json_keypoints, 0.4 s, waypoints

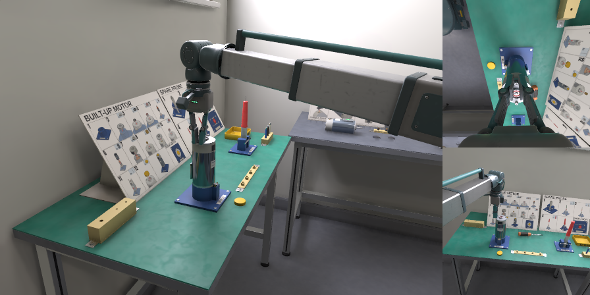R 805 -271 211, 0 0 -100, 100 3 0, 8. Base. Camera 452 498 500, 33 -88 -35, -93 -35 2
{"arm": {"points": [805.3, -270.3, 331.0, 791.1, -271.1, 211.0, 819.5, -270.2, 211.0]}, "base": [0.0, 0.0, 0.000]}

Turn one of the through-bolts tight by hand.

{"arm": {"points": [811.5, -271.7, 330.9, 799.3, -262.0, 210.8, 824.8, -282.1, 211.0]}}
